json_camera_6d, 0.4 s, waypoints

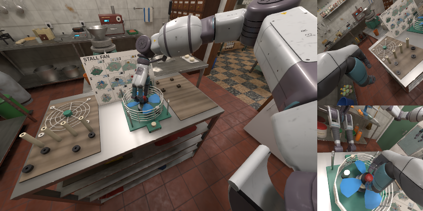R -87 -51 600, 0 72 70, -39 64 -66, 36, tips 20 29 153, 30 86 154, 5 86 155. L -620 104 198, 0 70 71, 19 70 -69, 18, tips 21 -31 153, 23 -84 155, 9 -54 93. Base. Head -33 45. Camera 496, 0 -71 -70
{"right": {"position": [-0.087, -0.051, 0.600], "rotation": [0.920, 0.277, -0.277, -0.392, 0.642, -0.659], "gripper": 0.036, "thumb": [0.020, 0.029, 0.153], "index": [0.030, 0.086, 0.154], "middle": [0.005, 0.086, 0.155]}, "left": {"position": [-0.620, 0.104, 0.198], "rotation": [0.982, -0.135, 0.129, 0.187, 0.699, -0.691], "gripper": 0.018, "thumb": [0.021, -0.031, 0.153], "index": [0.023, -0.084, 0.155], "middle": [0.009, -0.054, 0.093]}, "base": [0.000, 0.000, 0.000], "head": [-0.576, 0.780]}

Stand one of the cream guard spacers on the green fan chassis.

{"right": {"position": [-0.087, -0.051, 0.600], "rotation": [0.921, 0.277, -0.275, -0.390, 0.643, -0.659], "gripper": 0.036, "thumb": [0.021, 0.030, 0.153], "index": [0.030, 0.086, 0.155], "middle": [0.006, 0.086, 0.155]}, "left": {"position": [-0.620, 0.104, 0.198], "rotation": [0.982, -0.135, 0.129, 0.187, 0.699, -0.691], "gripper": 0.018, "thumb": [0.022, -0.031, 0.153], "index": [0.023, -0.085, 0.155], "middle": [0.009, -0.054, 0.093]}, "base": [0.000, 0.000, 0.000], "head": [-0.575, 0.780]}
